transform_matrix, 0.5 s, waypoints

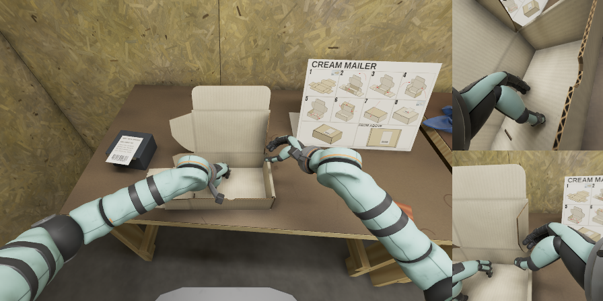R 491 -121 931, 20 69 -70, 96 -28 0, 30, tips 13 18 105, 18 60 105, 3 61 106. L 475 18 795, 1 0 -100, -86 52 -1, 56, tips 13 -5 105, 17 -73 105, 3 -74 105. Base. Head 0 45. Camera 120 -1 1393, 64 0 -77, 0 -100 0
right matrix: 0.195 0.959 0.205 0.491 0.667 -0.283 0.689 -0.121 0.719 0.002 -0.695 0.931; gripper: 0.030; thumb: 0.013 0.018 0.105; index: 0.018 0.060 0.105; middle: 0.003 0.061 0.106
left matrix: -0.518 -0.856 0.008 0.475 -0.856 0.518 -0.005 0.018 0.000 -0.009 -1.000 0.795; gripper: 0.056; thumb: 0.013 -0.005 0.105; index: 0.017 -0.073 0.105; middle: 0.003 -0.074 0.105
base: 0.000 0.000 0.000
head: 0.002 0.786

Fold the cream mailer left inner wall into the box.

right matrix: 0.155 0.976 0.151 0.461 0.681 -0.216 0.700 -0.157 0.716 -0.005 -0.698 0.934; index: 0.018 0.061 0.105; middle: 0.003 0.060 0.106
left matrix: -0.511 -0.860 0.015 0.473 -0.860 0.511 -0.011 0.019 0.002 -0.018 -1.000 0.782; gripper: 0.041; thumb: 0.020 -0.009 0.105; index: 0.018 -0.074 0.105; middle: 0.003 -0.070 0.105
